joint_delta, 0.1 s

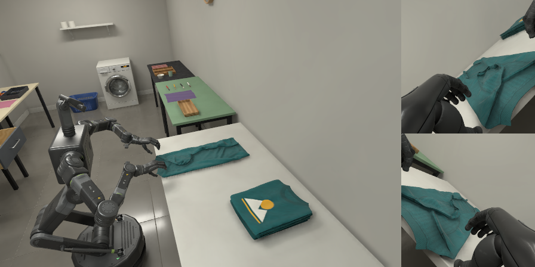R joints 54 55 -71 131 0 -55 71, 485 -122 863, 50 18 -85, 80 29 53, 56, tips 15 12 124, 21 82 125, 4 83 125, -13 83 122, -28 84 109. L joints 56 58 -72 131 0 -53 73, 487 133 864, 50 -18 -85, -80 29 -53, 56, tips 15 -11 124, 21 -82 126, 4 -82 125, -13 -83 122, -27 -85 109. Torso joints 224. Base. Camera 447 -1376 1817, 22 84 -50, 95 -29 -7

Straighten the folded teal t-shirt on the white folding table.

R494497499496492502502501t500500500i500500500m500500500r500500500l500500500 L495498499497494502502499t500500500i500501500m500501500r500500500l500501500 B500500500
